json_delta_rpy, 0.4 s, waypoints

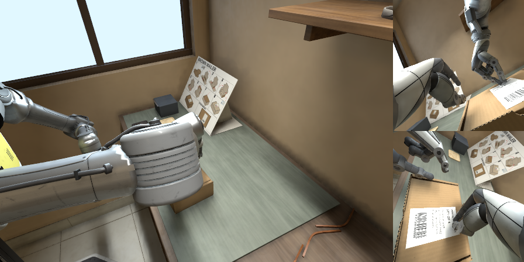R 625 0 97, -9 -15 -98, 49 86 -17, 0, tips 17 39 133, 20 51 134, 7 47 74, -11 44 66. L 550 100 144, 81 6 -58, -58 -6 -81, 15, tips 15 -29 134, 17 -72 135, 7 -47 80, -11 -44 71. Base. Camera 417 -584 690, 31 76 -58, 91 -42 -6

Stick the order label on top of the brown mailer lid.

{"right": {"position": {"x": -0.6, "y": -0.6, "z": -3.7}, "rotation": {"roll": -0.1, "pitch": 0.1, "yaw": 0.0}, "thumb": {"thumb_x": 1.0, "thumb_y": 3.0, "thumb_z": -0.8}, "index": {"index_x": -0.3, "index_y": 3.5, "index_z": 1.3}, "middle": {"middle_x": 0.0, "middle_y": 0.0, "middle_z": -0.1}, "ring": {"ring_x": 0.0, "ring_y": 0.0, "ring_z": -0.1}}, "left": {"position": {"x": 29.0, "y": 26.9, "z": -22.1}, "rotation": {"roll": 0.4, "pitch": 7.3, "yaw": -2.0}, "thumb": {"thumb_x": -0.4, "thumb_y": 0.4, "thumb_z": 0.0}, "index": {"index_x": -0.1, "index_y": 0.2, "index_z": -0.1}, "middle": {"middle_x": -0.1, "middle_y": 0.5, "middle_z": -0.5}, "ring": {"ring_x": 0.1, "ring_y": 0.3, "ring_z": -0.7}}, "base": {"forward": 0.0, "left": 0.1, "turn_left": 0.0}}
